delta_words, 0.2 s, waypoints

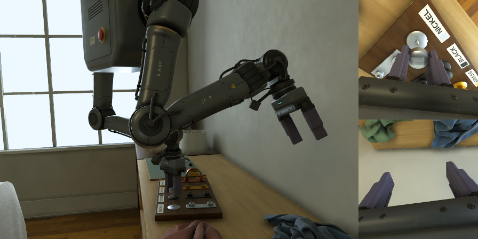R 329 121 714, 39 90 -20, -15 28 95, 94. L -32 358 1002, 0 100 0, -64 0 77, 33. Base. Camera 448, 0 9 100, 100 3 0

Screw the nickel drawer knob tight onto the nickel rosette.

R right 0 tipaway 0 L down 15 near 4 tipaway 0 close 10 B500500500
